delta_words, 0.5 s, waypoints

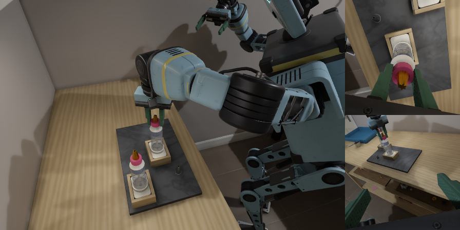R 168 333 1056, -52 44 -73, -81 1 59, 110. L -60 479 561, 0 100 0, -98 0 17, 31. Camera 662, 0 63 78, 100 1 0

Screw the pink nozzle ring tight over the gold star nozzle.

R right 0 L down 2 cw 53 close 11
